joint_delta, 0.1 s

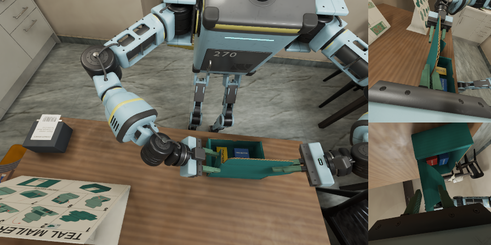R joints 111 46 -95 89 -36 49 -74, 550 -104 960, -1 86 -50, -100 -1 1, 42. L joints 108 41 -84 86 135 -53 -64, 569 72 999, -1 -86 -50, -100 1 1, 3. Torso joints 411. Base. Camera 705 -225 1497, -48 2 -87, -3 100 4

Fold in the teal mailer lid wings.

R501479499495495487512491 L500500499503498506503497 B500500500
